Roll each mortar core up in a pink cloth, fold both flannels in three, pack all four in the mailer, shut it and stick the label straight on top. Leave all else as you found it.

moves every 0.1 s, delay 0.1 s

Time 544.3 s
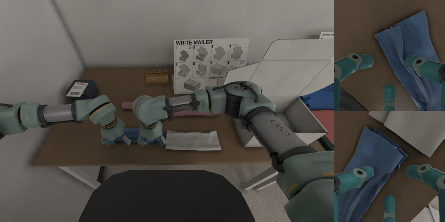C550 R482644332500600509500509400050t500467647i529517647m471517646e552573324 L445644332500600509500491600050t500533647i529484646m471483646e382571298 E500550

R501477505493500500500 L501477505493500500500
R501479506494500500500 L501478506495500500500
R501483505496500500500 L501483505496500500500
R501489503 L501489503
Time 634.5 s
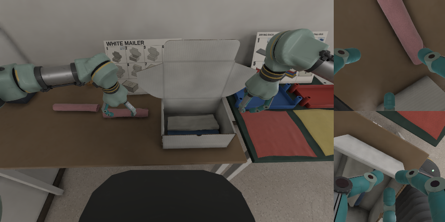C550 R578602341499600503500503400020t500482647i516509646m484509646e627556290 L451621356500598520500480598088t500552647i545474647m455474647e391554308 E500550

R520494493 L489521522
R518495494 L492521523
R517495494499500500500 L495521522
R514496495 L497518519
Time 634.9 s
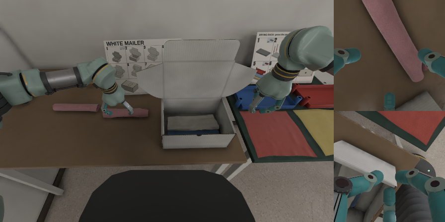C550 R585601338499600502500502400020t500482647i516509646m484509646e631555285 L447629364500598520500480598088t500552647i545474647m455474647e393559308 E500550

R510497496499500499500 L499513514
R505498497499500499500 L500507508
hold
hold
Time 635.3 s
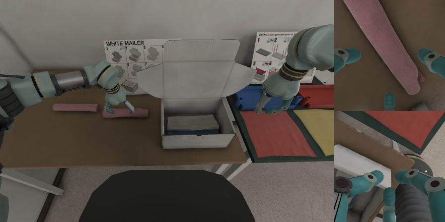C550 R589601339500600501500501400020t500482647i516509646m484509646e632555284 L446635372500598520500480598088t500552647i545474647m455474647e395563312 E500550

hold
hold
hold
L499503500
L499507501499500500500
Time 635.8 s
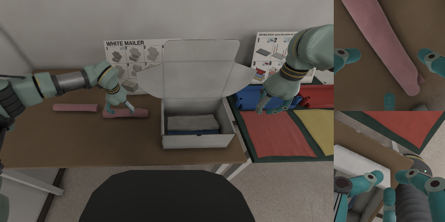C550 R589600337500600500500500400020t500482647i516509646m484509646e632554282 L446635370500598521500479598088t500552647i545474647m455474647e396562310 E500550

L499514503498500500500
L499518504497500500500
L499519503496500500500
L499518501496500500500
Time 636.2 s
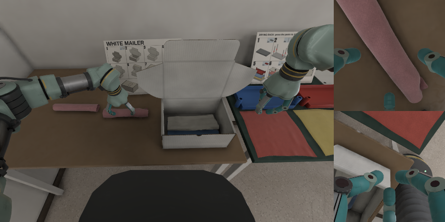C550 R589600337500600500500500400020t500482647i516509646m484509646e632554282 L446640371500598518500482598088t500552647i545474647m455474647e398565311 E500550

L500515500
L499513499498500500500
L499511499
L499510499498500500500
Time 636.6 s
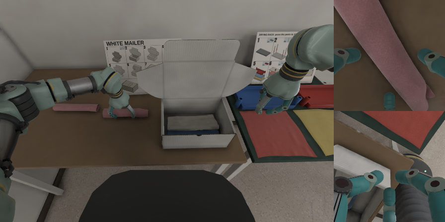C550 R589601339500600500500500400020t500482647i516509646m484509646e632555284 L445647373500599514500486599088t500552647i545474647m455474647e400569314 E500550

L500508499
L500506499
hold
L499501499
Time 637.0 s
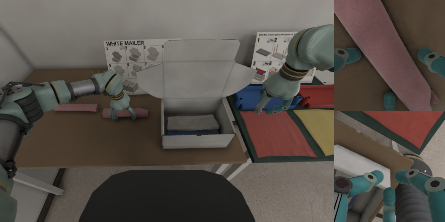C550 R589601339500600500500500400020t500482647i516509646m484509646e632555284 L446650373500599513500487599088t500552647i545474647m455474647e402571314 E500550

hold
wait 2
Lt500495500i496503500m504502500
hold
Lt500495500i496503500m504502500
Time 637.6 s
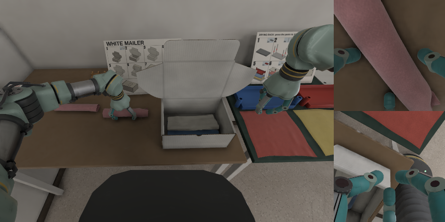C550 R589601339500600500500500400020t500482647i516509646m484509646e632555284 L446650374500599513500487599086t500551647i544474647m456475647e402571314 E500550

Lt500495500i496502500m504502500
Lt500495500i495502500m504503500
Lt500495500i495502500m504503500
Lt500495500i496503500m504503500
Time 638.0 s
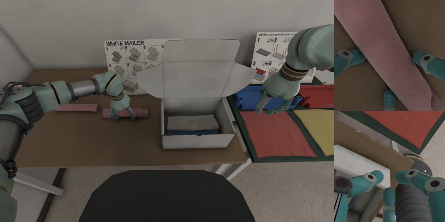C550 R589601339500600500500500400020t500482647i516509646m484509646e632555284 L446650374500599513500487599074t500544647i539477647m461477647e402571314 E500550

Lt500494500i496503500m505502500
Lt500494500i495503500m505502500
Lt500494500i495502500m505502500
Lt500494500i495503500m505503500
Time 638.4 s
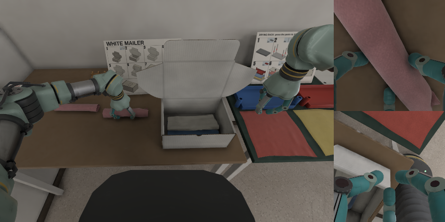C550 R589601339500600500500500400020t500482647i516509646m484509646e632555284 L446650374500599513500487599061t500537647i534481647m466480647e402571314 E500550

Lt500494500i495503500m505503500
Lt500494500i495503500m504503500
Lt500494500i495503500m504503500
Lt500494500i495503500m505503500
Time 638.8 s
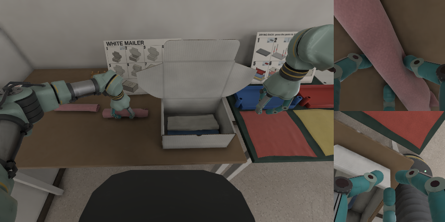C550 R589601339500600500500500400020t500482647i516509646m484509646e632555284 L446650374500599513500487599048t500530647i528484647m471483647e402571314 E500550

Lt500498499i495503500
Li495504499m505504499
Li494505499m505505499
Lm505504499
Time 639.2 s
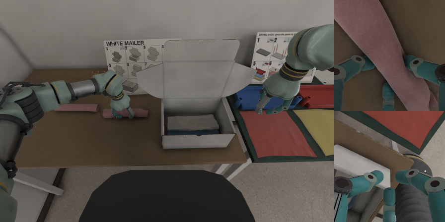C550 R589601339500600500500500400020t500482647i516509646m484509646e632555284 L446650374500599513500487599044t500530648i524484647m475484647e402571314 E500550

Lt500497499i495505499m505504499
Lt500497499i495505499
Lt500497499m504504500
Lt500497499i495505499m504504500
Li495505499m504504500
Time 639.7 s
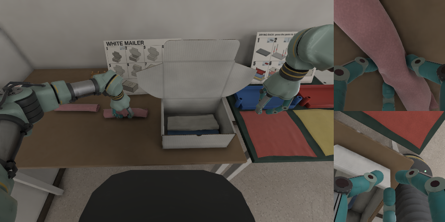C550 R589601339500600500500500400020t500482647i516509646m484509646e632555284 L446650374500599513500487599039t500533648i520487647m479486647e402571314 E500550

Lt500497499i495505499m505505499
Li495505499m506505499
Lt500497499i495505499m506505499
Li494505499m506505499
